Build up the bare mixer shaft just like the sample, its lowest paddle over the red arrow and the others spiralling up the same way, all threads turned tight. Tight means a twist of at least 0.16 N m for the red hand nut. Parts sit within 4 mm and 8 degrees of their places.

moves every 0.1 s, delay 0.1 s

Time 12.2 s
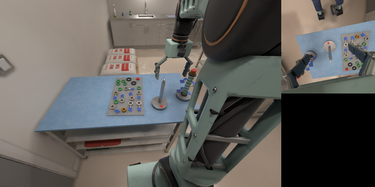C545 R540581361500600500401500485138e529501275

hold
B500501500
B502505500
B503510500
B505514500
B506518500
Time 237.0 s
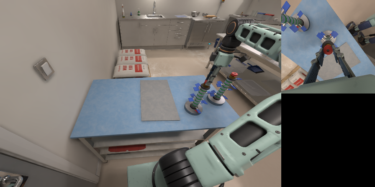C545 R605598375500600500452500412033e595534288

R499500498499559500500e488489501
R499500498500558501500
R498500498500559501500
R498500498499560500500e486489504
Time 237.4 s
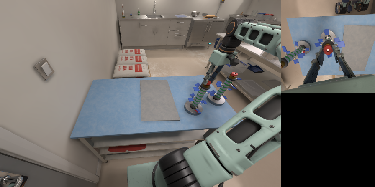C545 R605598375500600500402500481033e590529288

R498500498499559501500
R498500498499558501500
R497500499499558500500e487492505
R497500499499558500500
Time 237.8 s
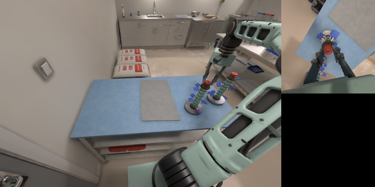C545 R605598375500600500424500565033e583524290

R497500499500558501500
R497500500500558501500e488494505
R498500500500558501500
R498500500500558500500
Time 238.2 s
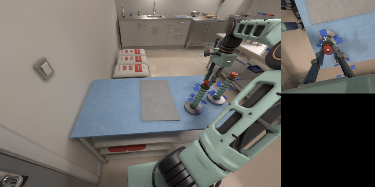C545 R605598375500600500489500599033e578521292

R498500501500558500500e489496506
R498500501500559500500
R499500501500559500500
R499500501500557500500e491497505
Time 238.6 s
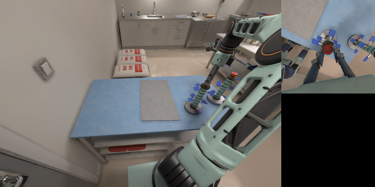C545 R605598375500600500577500563033e573518294

R499500501500551500500
R499500501500538500500
R500500501500524500500
R500500501500512500500
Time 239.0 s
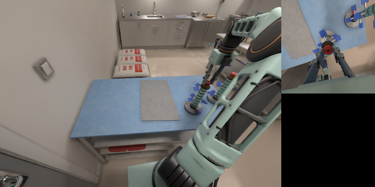C545 R605598375500600499600500499033e569517296

hold
hold
R500500501500500500511
hold
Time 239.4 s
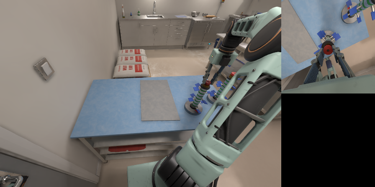C545 R605598375500600499599500483033e568517297

hold
hold
R500500499500498500500
R500500499500492500500
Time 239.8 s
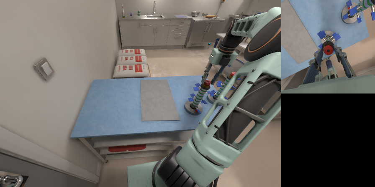C545 R605598376500600499599500483044e568517297

R500500500500483500500
R500500500500469500500e508502496
R500500500500457500500
R500500500500450500500
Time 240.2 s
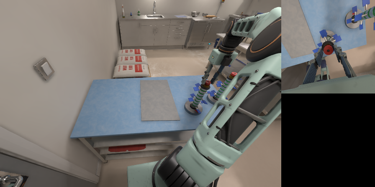C545 R605598375500600499599500511044e570518296

R499500500500446500500
R500500500500444500500e512505494
R500500500500445500500
R500501500500444501500
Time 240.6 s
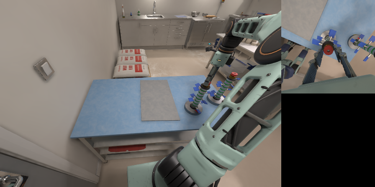C545 R604598375500600500570500571044e574519294

R499500499500444500500e513505495
R500500499500444500500
R500500499500445500500
R500500500500445500500e513507496
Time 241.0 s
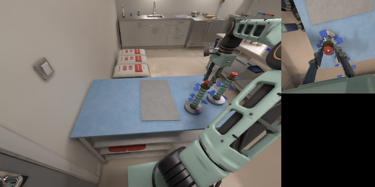C545 R604598375500600500482500598044e579521291

R500500499500445500500
R501501499500448500500
R500501500499452500500e512510498
R500500500499464500500
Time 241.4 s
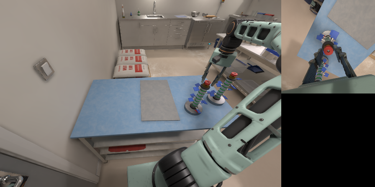C545 R605598375500600500415500553044e584524289

R501500499500477500500
R500500500500490500500
R499500500500497500500
hold
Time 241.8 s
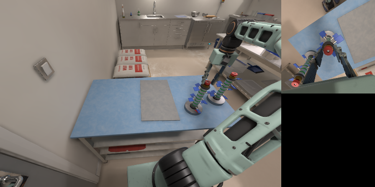C545 R605598375500600500401500517044e587526289

hold
R501500501
R502500503500500500483
R501500502
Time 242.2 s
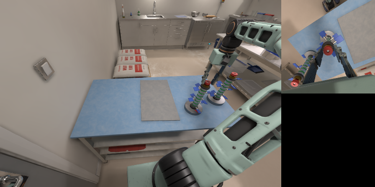C545 R605598375500600500401500517044e587526289

hold
hold
R500500500500501500500
R500500500500507500492
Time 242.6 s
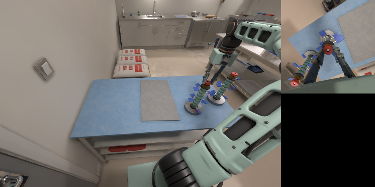C545 R605598375500600500401500516033e587526289

R500500500500516500500
R500500500500530500500e495497502
R500500500500542500500
R500500501500549500500
